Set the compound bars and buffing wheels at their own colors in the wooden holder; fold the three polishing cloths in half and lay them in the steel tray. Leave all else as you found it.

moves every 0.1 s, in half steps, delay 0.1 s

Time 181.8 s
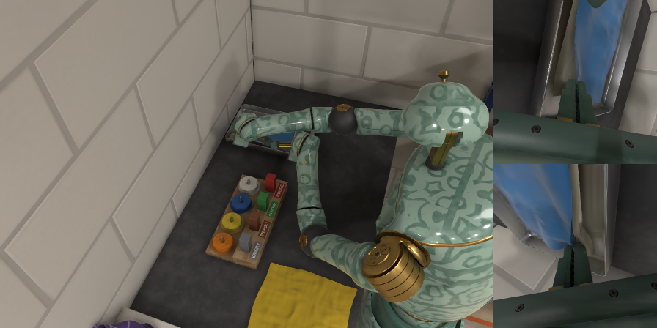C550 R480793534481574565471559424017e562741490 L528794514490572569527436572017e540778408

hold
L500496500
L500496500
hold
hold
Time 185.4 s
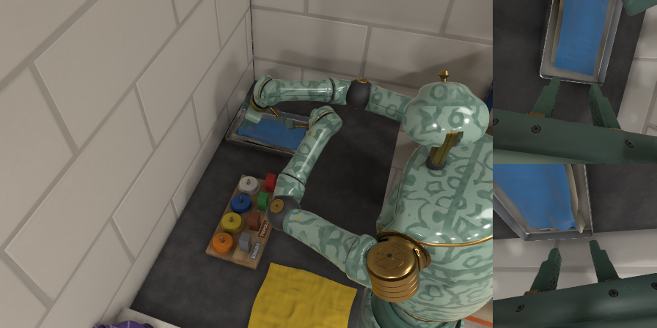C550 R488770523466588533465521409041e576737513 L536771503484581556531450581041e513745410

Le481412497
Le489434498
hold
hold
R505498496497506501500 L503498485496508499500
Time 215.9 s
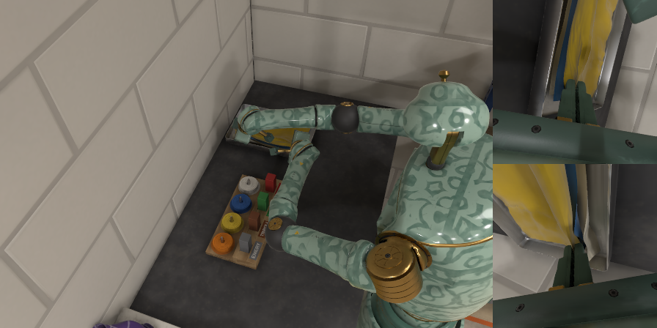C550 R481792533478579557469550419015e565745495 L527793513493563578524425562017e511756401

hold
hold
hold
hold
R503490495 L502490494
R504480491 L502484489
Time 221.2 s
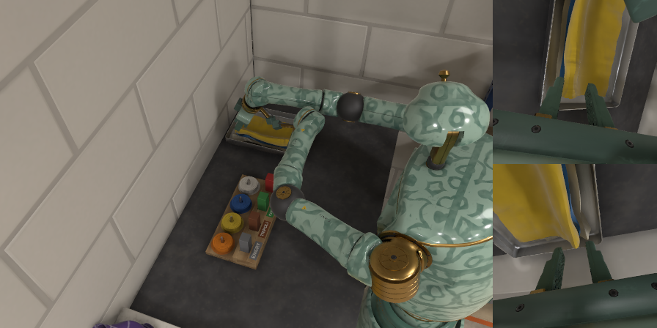C550 R481783532467591525460511409031e570741504 L526784510484586549537459584031e515738414

R502508504493500503500 L503510502493500503500
R502512504492500504500 L503512502492500504500
R502514504492500504500 L503514502492500504500
R502516504492500504500 L502516504492500504500
R502518501493500503500 L502518504
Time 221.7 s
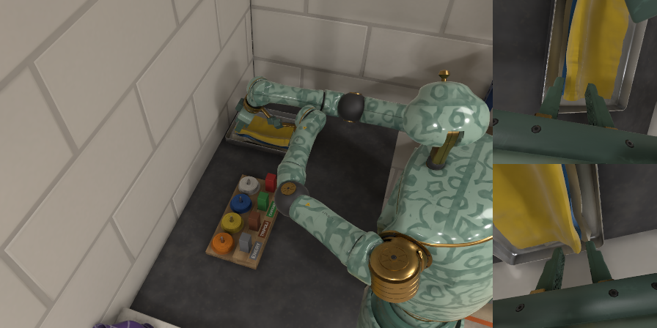C550 R481787533464591519460503408031e571743505 L526787511481588543538466586031e520738417

R502518501 L502518501497500501500
R502514501 L502514501497500501500
R502510501 L502510501
L503506499
hold
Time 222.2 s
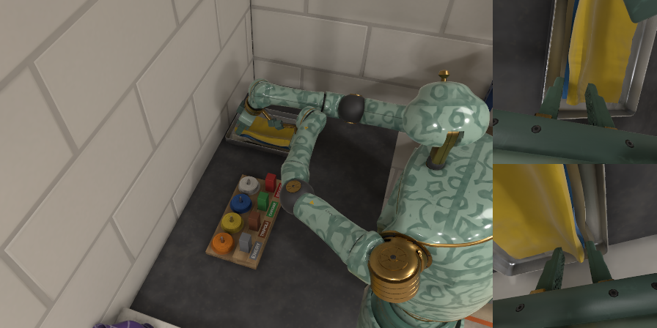C550 R482791534463591517460501408031e572745505 L526791511481589540538469587031e522740419

R499498497499500502500
R501498498
hold
hold
R501498498500500500493 L500502500500500500493
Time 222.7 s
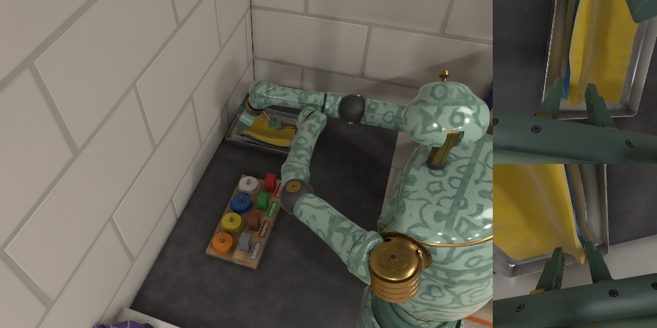C550 R482791533462591516460500408031e572745505 L526792511481589540538469587031e522740419

R501498498500500500488 L500504500500500500488
hold
hold
R500498500500500500495 L501498498500500500492
hold
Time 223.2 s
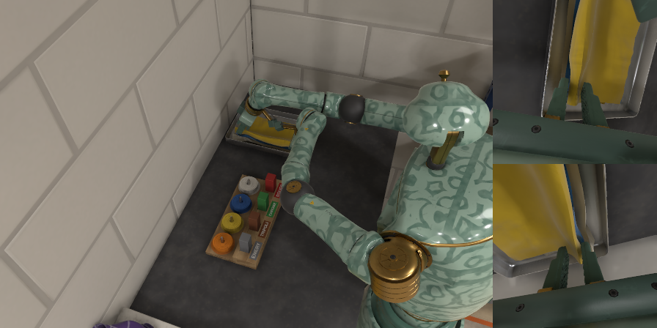C550 R482791533462591516460500408019e572745505 L526792511481589540538469587019e522740419

hold
hold
R501498498500500500486 L500500500500500500494
L500500500500500500494
hold
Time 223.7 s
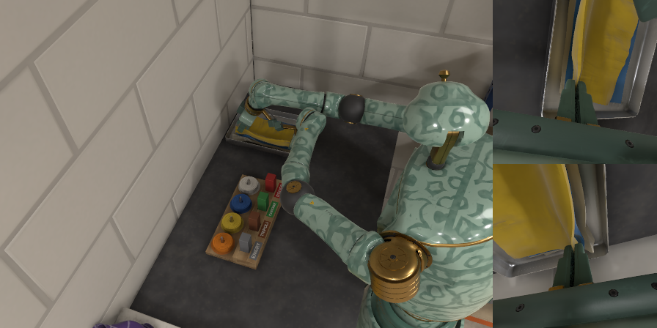C550 R481791533462591516460500408002e572745505 L526792511481590540538469587003e522740419

L503498499
hold
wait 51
R502492501501500498500 L502488501503500499500
R504484505504500498500 L502478504507500497500
R503478507506500499500 L503474507511500495500
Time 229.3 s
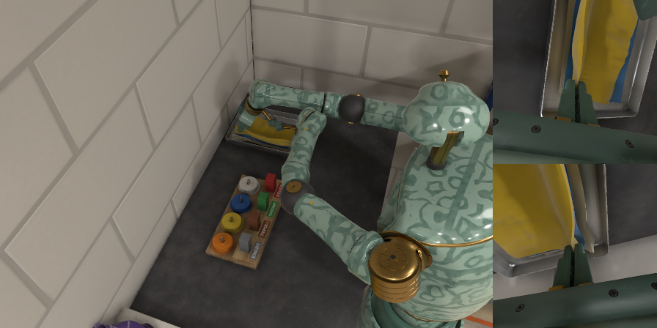C550 R482790534463591517460500408002e572744505 L527791512481589541538468587003e521739418

R504474508506500499500 L504474508513500494500
R505470511507500497500 L505470511515500496500
R506466513507500497500 L507466512516500494500e485490490
R507466514507500497500 L507464514517500492500
R508466517507500497500 L508466517517500492500
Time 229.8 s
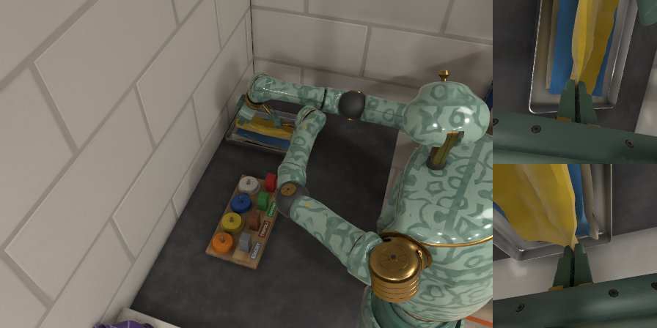C550 R482783536465591521460506408002e571741506 L528784514485584551536456582003e518738416

R510470521505500496500 L508468520517500492500
R511470524505500496500 L509470523517500492500
R511472527507500497500 L512472525517500492500
R511472527506500499500 L511472527517500492500
R511474527506500499500 L511474527517500492500
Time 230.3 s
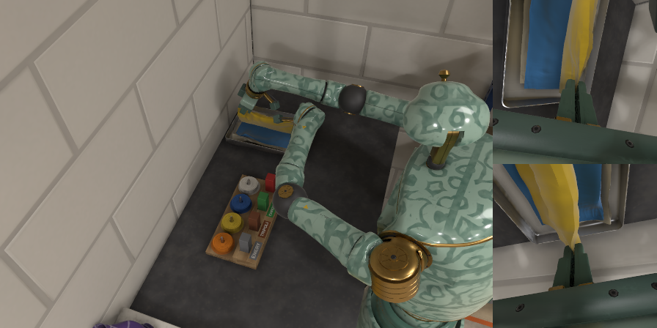C550 R485775542467591526461512409002e571737508 L530776520491576564532441574003e517738415

R513474528506500499500 L511474527519500493500
R512474532507500497500 L513476530519500493500
R514476536 L516478534517500492500
R516482537504502498500 L516480537514500493500
R517484540507502497500 L515484539513500494500
